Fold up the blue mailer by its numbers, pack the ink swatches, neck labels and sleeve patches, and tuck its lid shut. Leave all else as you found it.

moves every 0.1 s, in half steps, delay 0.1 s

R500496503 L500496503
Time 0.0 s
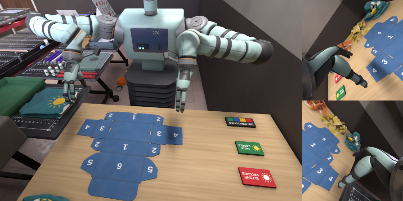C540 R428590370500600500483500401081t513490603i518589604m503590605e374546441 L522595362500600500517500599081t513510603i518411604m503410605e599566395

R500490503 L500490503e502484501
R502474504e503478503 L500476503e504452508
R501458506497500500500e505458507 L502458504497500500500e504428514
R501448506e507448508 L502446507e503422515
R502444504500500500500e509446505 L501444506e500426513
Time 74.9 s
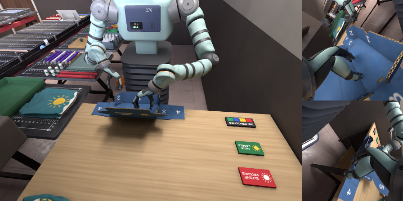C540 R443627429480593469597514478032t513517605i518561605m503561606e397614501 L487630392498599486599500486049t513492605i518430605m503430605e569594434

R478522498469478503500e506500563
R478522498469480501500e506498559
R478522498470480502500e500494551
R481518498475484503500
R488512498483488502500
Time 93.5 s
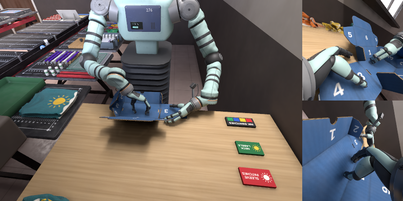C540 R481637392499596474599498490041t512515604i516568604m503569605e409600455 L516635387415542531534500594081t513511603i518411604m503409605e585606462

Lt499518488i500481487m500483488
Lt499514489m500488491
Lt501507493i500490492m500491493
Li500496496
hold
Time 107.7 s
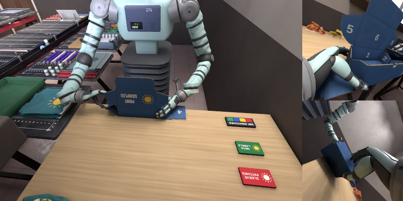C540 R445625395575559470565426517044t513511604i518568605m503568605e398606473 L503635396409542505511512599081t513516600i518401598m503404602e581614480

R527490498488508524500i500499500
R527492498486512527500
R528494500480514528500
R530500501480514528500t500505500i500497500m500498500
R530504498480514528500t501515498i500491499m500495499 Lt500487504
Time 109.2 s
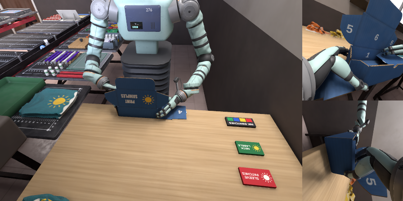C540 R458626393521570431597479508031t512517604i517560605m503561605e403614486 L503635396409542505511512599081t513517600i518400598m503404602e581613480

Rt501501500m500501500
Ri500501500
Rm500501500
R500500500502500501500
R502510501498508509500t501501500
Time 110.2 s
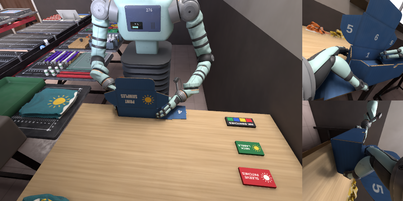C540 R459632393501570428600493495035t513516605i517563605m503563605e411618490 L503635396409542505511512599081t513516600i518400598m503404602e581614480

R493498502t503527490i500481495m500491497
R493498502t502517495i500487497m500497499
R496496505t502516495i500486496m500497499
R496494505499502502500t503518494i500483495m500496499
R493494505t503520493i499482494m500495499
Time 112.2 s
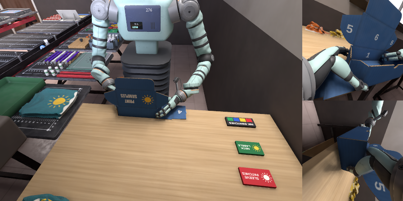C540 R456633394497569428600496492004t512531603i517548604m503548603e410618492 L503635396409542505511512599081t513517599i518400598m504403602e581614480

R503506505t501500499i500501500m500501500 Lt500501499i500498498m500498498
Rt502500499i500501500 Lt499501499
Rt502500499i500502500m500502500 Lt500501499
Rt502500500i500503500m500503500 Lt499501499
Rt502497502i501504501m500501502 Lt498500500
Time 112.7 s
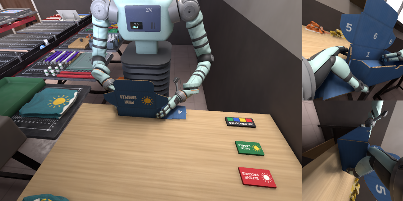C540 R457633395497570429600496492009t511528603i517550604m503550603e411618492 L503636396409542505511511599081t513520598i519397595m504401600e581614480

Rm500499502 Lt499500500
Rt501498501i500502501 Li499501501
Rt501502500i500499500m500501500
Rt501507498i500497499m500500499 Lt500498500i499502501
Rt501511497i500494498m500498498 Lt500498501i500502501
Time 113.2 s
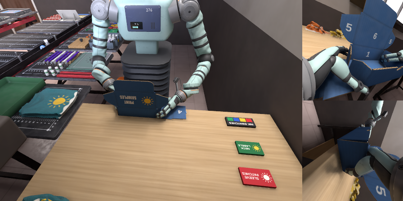C540 R457634395497570429600496492015t513525605i518554605m503551605e411618492 L503635396409542505511511599081t512522597i518397595m504400600e581614480

Lt500497501
R499506502t501509497i499495498
R499510502t501509497i499497499m500498500 Li500502501
R499514502
R500516500 Lt500497502
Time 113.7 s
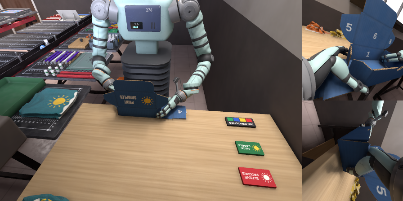C540 R457634395496570429600497492008t512528604i517549604m503549604e411618492 L503635396409542505511511599081t513521597i518397595m504400600e581614480

R498520499i500498500 Lt501497502
R497524500 Lt500496502i500502502
R497524500 Lt500496502
Lt500496502i500503502
hold
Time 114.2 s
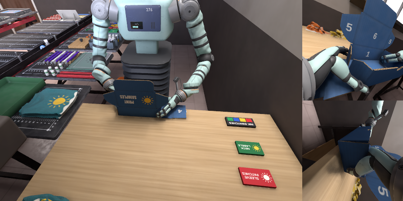C540 R457635396496572431600496491008t510528604i517549604m503549604e411618492 L503635396409542505511512599081t513521597i518397596m504400600e580614480

Lt500496502
Li500503501
R497526497
R497530497 Lt500495502i500503501
R497500497500500500500 Li500503501
L498500496
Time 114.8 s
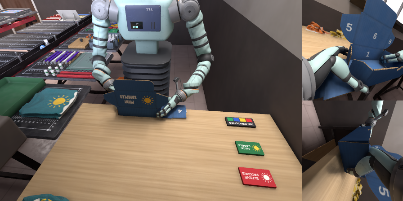C540 R457635396497573431600496491008t509528603i517549604m503549604e411618491 L503635396409542505511512599081t513521597i518398596m504400600e580614480

Rt503509498i500497499m500498500
Rt501509498 Lt500495503
hold
Li500503502
R500502500
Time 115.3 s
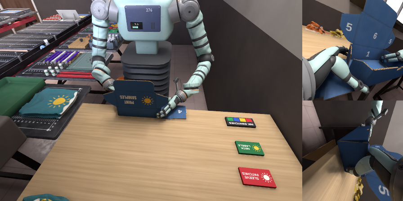C540 R457634395496574433599497490006t512529604i517548604m503548605e411618491 L503635396409542505511511599081t513521598i518398595m504400600e581614480

R500506500t500509497
R500512500
R500518500m500500499
R500520500 Lt500494502
R498520499t504509497
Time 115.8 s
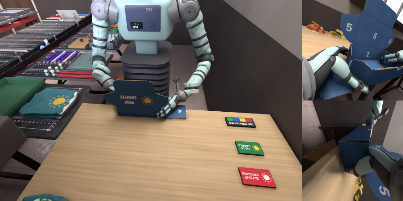C540 R457635395496574433599496490006t510529604i517547604m503548604e411618491 L503635396409542505511511599081t513521598i518398596m504400600e581614480

R498518499
hold
Lt499494502
hold
Lt499497501i500501500m500499499
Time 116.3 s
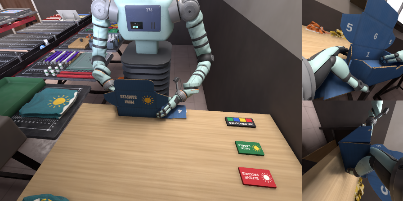C540 R457636395496575434599496490007t510528604i517547604m503548604e411618491 L503635396409542505511511599081t514519598i518398596m504400600e581614480

Lt498503496i500494495m500491493
L500498497t499506494i500492494m500489491
Lt500506494i500492494
Lt503506494i500496497
hold
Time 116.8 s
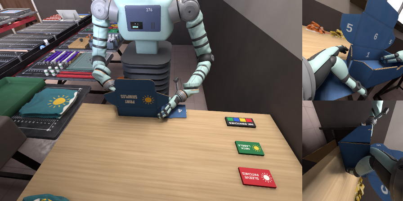C540 R457636395496575434599496490006t510529603i517547604m503548604e411618490 L503635396409542505511511599081t509524594i518390590m504390591e581614480

Lt505502498
L508494499t506503498
L522490498t506504497
L546480501t501504497
L565468509t498504498
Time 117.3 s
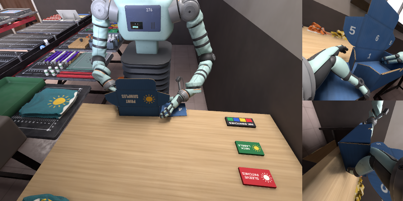C540 R457636396497575434599496490006t510530603i517548604m503549604e411618490 L507634396409542505511512599081t515527591i518390590m504389591e582613480

L549474509
L519488502
Lt499501499
hold
hold
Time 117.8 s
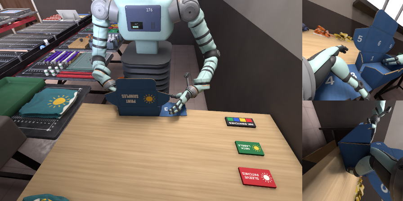C540 R457636396497575434599496490006t510530603i517548604m503549604e410618490 L516630397409542505511512599081t513531589i518390589m504389591e590609483

hold
hold
L498500499
hold
L498498499
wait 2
Li500501501
Lt500497504i500504505m500502502
Lt501492509i500511510m500508507
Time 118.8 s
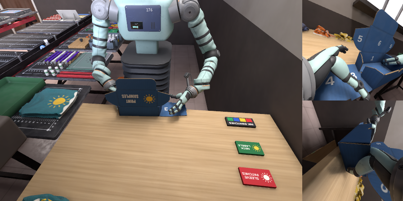C540 R457636396497575434599496490006t510530603i517548604m503549604e410618490 L516630397409542505511512599081t513531589i518390590m504389591e589609483

Lt500485512i500514511m500512510
Lt502484510i500515509m500518511
Lt500487506i500512506m500514508
hold
hold
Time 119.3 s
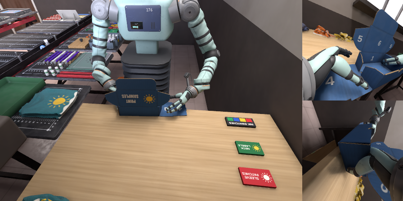C540 R457636396497575434599496490006t510530603i517548604m503549604e410618490 L516630397409542505511512599081t514512603i518408603m504408604e589609483

hold
R493508499t502505499i500499500 L503494503493510489500t500491501i500505501m500505500
R493502499t500501500i500499500m500499500 L507490508485520480500t500486501i500510501m500511500
R496500499t500499500i500501500m500501500 L508488509485524477500t500485501i500513501m500512500
R496500499t500498500i500501500m500502500 L510486510485526477500t499487500i500512500m500512500
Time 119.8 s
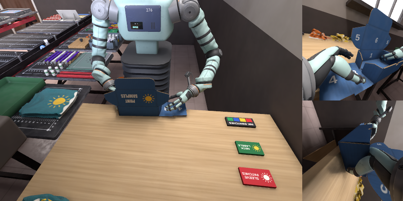C540 R457635396496574433599496491007t510530604i517549604m503549604e410618491 L517629398415551510522517596069t513500604i518419605m504417605e592607481

R497490500t500498500i500502500m500503500 L508486512483526476500t499488500i500512500m500512500
R499478504t500497500i500503500m500503500 L508488512483524476500t500489500i500511500m500512500
R501464508498498499500t501494500i500506500m500506500e500498497 L508488512485524477500t500496500i500510500m499512500
R502452514504496498500t502494501i500506501m500506501e494494488 L507488513483524479500t500497500i500505500m499505500
R502440514517496498500t502495501i500505501e483486463 L509490515482524478500t500501500i500501500
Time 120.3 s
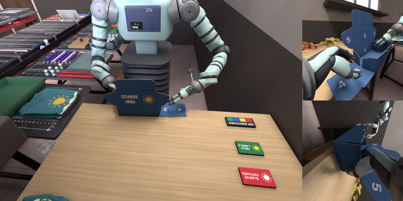C540 R457630396497574433600496492017t511524604i517554604m503555604e410617491 L521627401432571519548523585037t513486605i518436605m503436605e598601475

R504436511528498497500t501496501i500504501m500503501 L507492513479524478500t501491499i500506499m500502500
R519456502535502498500t501492500i501508500m500507500 L506494512479522478500t500499500i500502500
R537478496537502499500t501487500i501513500m500512500 L506496512478522480500t500493499i500505499m500503499
R545490492537502499500m500511500 L504498514477522481500t500502500i500499500m500501500
R545496492537502499500t500493500 L506500515477520481500
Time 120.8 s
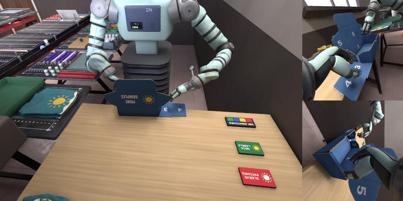C540 R463620398499590457600497491041t513513605i518566605m503566605e407612475 L523626404452586516570526567028t513481604i518441605m503438605e602596471

R543514494536502500500 L503502515475520483500
R541534494531500499500e537488463 L503504515475520483500
R529544495521500499500 L502504514473520483500
R517542498511500499500e512500494 L502506514471520485500e498506509
R507524501504500498500e500498497 L500506516474520484500e498508512
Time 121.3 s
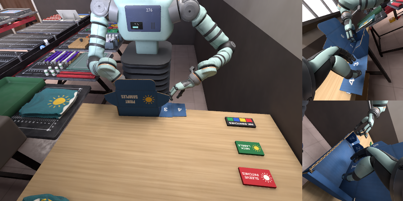C540 R474628397498599483599500489050t513508604i518570605m503571605e415607463 L525628407469595501585527545032t513483604i518439605m503438605e604594472

L500506516474520484500
L502506514471520485500
L502506514471520485500
R499498502 L502508514474520484500
L502506514474520484500
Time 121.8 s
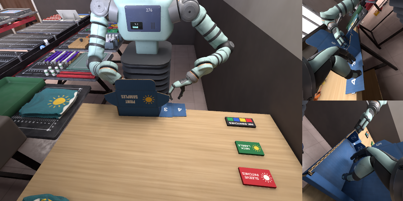C540 R474630396499599484599500489050t513508604i518570605m503571605e415607462 L526631410482596480595522520032t513483604i518439605m503438605e604595476

L502506514471518485500
L500506516471518485500
L500506513474520484500
L500506513474520484500
L502506514471520485500
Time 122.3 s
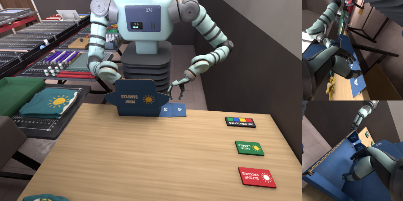C540 R474630396499599484599500489050t513508604i518570605m503571605e415607462 L527633413490590458600510497032t513483604i518439605m503438605e605596480

L502506514471520485500e497506523
L502506514474520484500
L500506513474518484500
L500504510479514488500
L501502508485510493500
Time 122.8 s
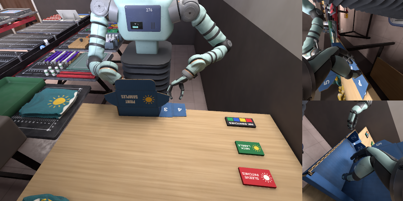C540 R474630396499599484599500489050t513508604i518570605m503571605e415607462 L528635415493578437597492479032t513483604i518439605m503438605e605596486

L501500506491506495500
hold
hold
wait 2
R497496503 L497496503
L498496506
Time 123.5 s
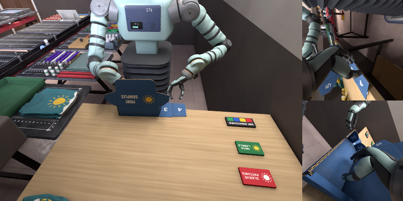C540 R474630396499599484599500489050t513508604i518570605m503571605e415607462 L528636416493574433596488476032t513483604i518439605m503438605e605596487

L499496504
hold
hold
R496522505503496500500 L495524509500496500500
R497544507504492501500 L492550514500492500500
R497538507 L493546502500494500500
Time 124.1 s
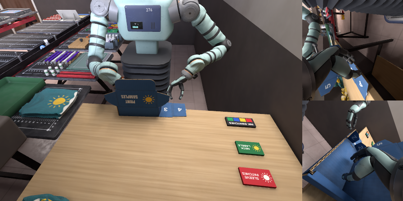C540 R474632397499599485600500490050t513508604i518570605m503571605e415607463 L528638416493574433597488477032t513483604i518439605m503438605e604597489

R498524506 L495528483e482518493
R497516503500500500500 L497512469
L497500462
L496484473
Rt501500500i501501501 L498472490
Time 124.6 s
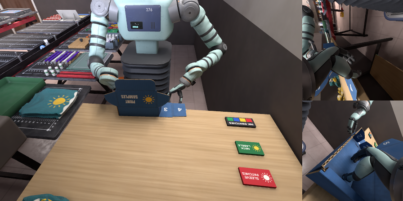C540 R474637398500599486600499492050t512508604i517570605m503571605e415608464 L527645411495574433597488480032t513483604i518439605m503438605e600601486

Ri501502501 L498466499
Rt501501500 L500466497500500503500t500503500i500496500m500496500
L500470490507506513500t500509500i500491500m500490500
Ri502502501 L504474483512514523500i500491500m500489499e532460464
Rt502500501i502502501 L506474479513516528500m499491499e529460464
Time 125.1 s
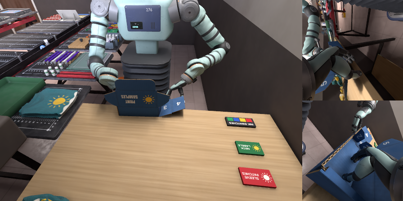C540 R474637398500599486600499493050t512508604i517570605m503571605e415608464 L526638410491576435597493477039t513486604i518435605m504434605e603598482

L505474478513516531500e518468468
Ri503503500 L502474476513514528500m498498500
Rt502501500 L497476475511510524500
L494478475508508522500m498500501
Ri503504500 L493478477508510522500m499501501
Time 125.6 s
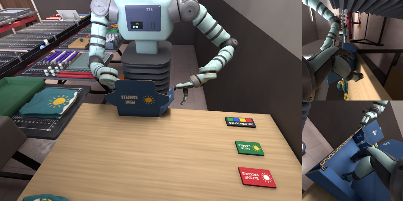C540 R474637397500599486600499492050t513508605i517570605m503571605e415608464 L527632404463577447591520465052t513492604i518429605m504426605e606591474

L492476478508510522500m499502500
L492476478507508523500m500502500
L485474477508510525500m500502500
L477468474509512528500
Ri502504501 L472466475507512529500
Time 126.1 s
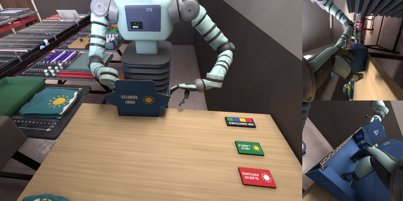C540 R474637397500599486600499492050t513508604i518570605m503571605e415608464 L524626398442569457581543459051t513492604i518429605m503429605e601595468

L469468475506512528500
L457480473504510521500
L444492473502508514500e444528465
L445502479499504507500e444528473
L450510488
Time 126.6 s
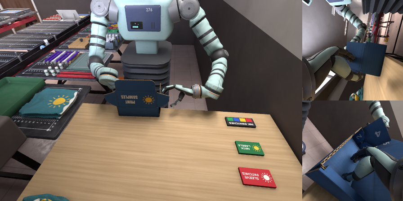C540 R474637397500599486600499492050t513508604i518570605m503571605e415608464 L513619391423556468564561453050t513492604i518429605m503429605e589601457

Rt501500500 L458516497493492489500
L468518502490482477500i500499501m501500500
L479514504488478473500
L489512507487480474500
L493510505489480476500
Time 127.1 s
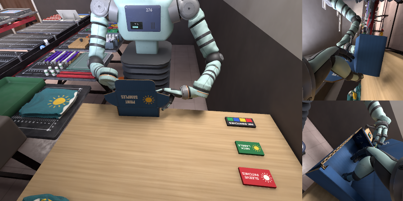C540 R474637397500599486600499492050t513508604i518570605m503571605e415608464 L503624389434562457575550457051t513492604i518428606m504429605e585604458

L495510503489480476500t500496500i500501500m500503500
Ri502505500 L493508505489480478500i500503500m500504500
L495508506491482480500t500495500i500502500m500501500
L495508506492482481500t500494500i500503500m500500499
Rt501499501 L496510505492482481500t500493500i500504500m500502500
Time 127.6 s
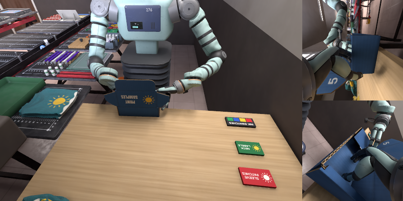C540 R474637397500599486600499492050t513509604i518571605m503571605e415608464 L502627390458569441591528468045t513489604i517430606m504432605e590602460

L496514505492482481500t500494500m500503500
L493518505492482481500t500495499i501504499m500504500
L492518504494482482500t500496499i501505499m500504499
L493516502494484482500t500496500i501505500m500504500
Rt501498500 L499510502497490488500t501494499i500504500
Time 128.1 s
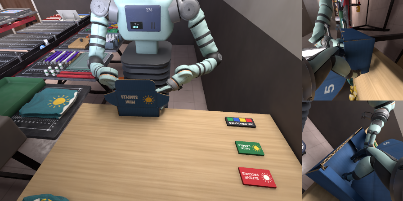C540 R474637397500599486600499492049t513509605i518571605m503571605e415608464 L501631392481570431598510483034t513481604i517435605m504436605e585607465

L503502500499496494500t502492499i500504500m500503500
L504498498t502490498i500505499m500504499
L506498499t502490498i500506499
L506498499500498500500t502490498i500508499m500503500
L504496501t502490498i500509499m500503500
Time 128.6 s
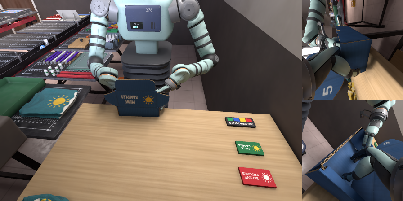C540 R474637397500599486600499492050t513508605i518570605m503571605e415608464 L502632392488570429599505488025t513477603i518438605m504441604e583609467

Rt501498500 L504494501t502490498i500509499m500503500
L504496501t502489497i500509498m500504499
L504496501500500497500t502488496i499510497m500504499
L504496501t502487496i499511497m500505499
Lt501487496i499512497
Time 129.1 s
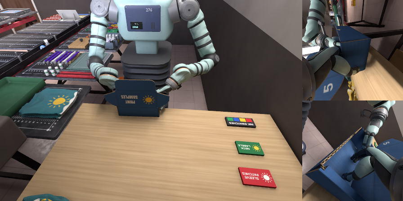C540 R474637397500599486600499492050t513509605i518571605m503571605e415608464 L504632391489570429599504489016t514472603i518442605m504444604e583609467

Rt500497500 Lt501486495m500505499
Ri502504501 Lt502485494i500514496m500506498
Lt502483494i500515496m500507498
hold
Rt500497499 Lt502481492i499516495
Lt502480492m500507497
